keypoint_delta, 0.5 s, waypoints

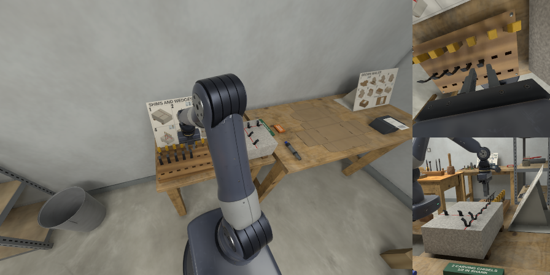R -88 611 483, 0 100 0, 97 0 26, 26. Base. Camera 699, 0 74 68, 100 0 0

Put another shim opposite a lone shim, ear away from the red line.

R500530500 B500500500
